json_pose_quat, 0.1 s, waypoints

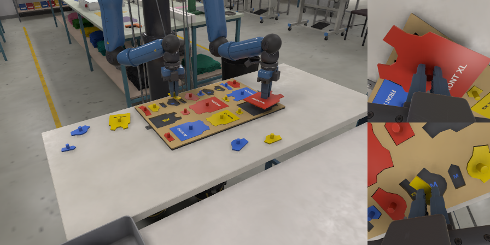R 270 -36 62, 0 -1 -100, -8 -100 1, 11. L 444 326 62, 0 0 -100, 55 -84 0, 13. Base. Camera 1391 -328 630, -81 24 -53, 31 95 -4
{"right": {"position": [0.270, -0.036, 0.062], "rotation": [0.003, 0.999, -0.041, 0.001], "gripper": 0.011}, "left": {"position": [0.444, 0.326, 0.062], "rotation": [0.002, -0.959, -0.285, -0.002], "gripper": 0.013}, "base": [0.000, 0.000, 0.000]}

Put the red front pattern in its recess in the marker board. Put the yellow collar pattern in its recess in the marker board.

{"right": {"position": [0.260, -0.006, 0.060], "rotation": [0.000, 0.991, -0.130, 0.001], "gripper": 0.000}, "left": {"position": [0.438, 0.306, 0.060], "rotation": [-0.001, -0.975, -0.221, 0.000], "gripper": 0.000}}
